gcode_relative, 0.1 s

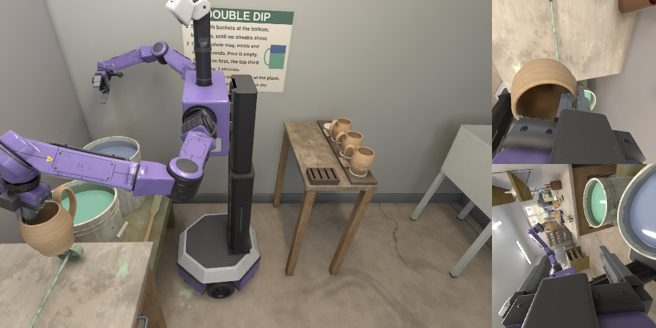R 569 -301 1061, -6 95 -30, 2 -30 -95, 94. L 486 556 1100, 31 -9 -95, 91 -27 33, 11. Base. Camera 39 1076 1629, -13 -79 -60, -99 13 5

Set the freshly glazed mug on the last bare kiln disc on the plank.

T2 G91 G1 X0.0 Y0.0 Z0.0 A0.0 B0.0 C0.0 S0.0
M100 (base) 0.0 0.0 0.5
